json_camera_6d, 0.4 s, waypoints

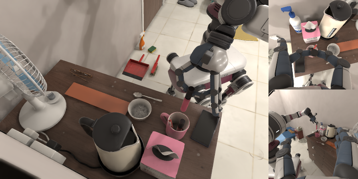R -43 -548 723, 40 77 -49, -92 33 -23, 126, tips 0 -75 145, 23 74 147, 0 74 147, -23 74 147. L 161 13 490, -35 86 37, -77 -49 41, 12, tips 0 18 128, 23 -84 143, 0 -13 130, -23 -85 143. Camera 676, -5 -58 -81
{"right": {"position": [-0.043, -0.548, 0.723], "rotation": [0.015, -0.543, -0.839, -0.916, 0.330, -0.230], "gripper": 0.126, "thumb": [0.000, -0.075, 0.145], "index": [0.023, 0.074, 0.147], "middle": [0.000, 0.074, 0.147], "ring": [-0.023, 0.074, 0.147]}, "left": {"position": [0.161, 0.013, 0.490], "rotation": [-0.528, 0.141, -0.837, -0.773, -0.488, 0.405], "gripper": 0.012, "thumb": [0.000, 0.018, 0.128], "index": [0.023, -0.084, 0.143], "middle": [0.000, -0.013, 0.130], "ring": [-0.023, -0.085, 0.143]}}

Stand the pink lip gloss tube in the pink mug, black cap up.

{"right": {"position": [-0.043, -0.548, 0.723], "rotation": [0.014, -0.543, -0.839, -0.915, 0.331, -0.229], "gripper": 0.126, "thumb": [0.000, -0.075, 0.145], "index": [0.023, 0.074, 0.147], "middle": [0.000, 0.074, 0.147], "ring": [-0.023, 0.074, 0.147]}, "left": {"position": [0.164, 0.041, 0.530], "rotation": [-0.535, 0.127, -0.835, -0.772, -0.475, 0.423], "gripper": 0.000, "thumb": [0.000, 0.003, 0.119], "index": [0.023, -0.090, 0.139], "middle": [0.000, 0.010, 0.115], "ring": [-0.023, -0.085, 0.142]}}
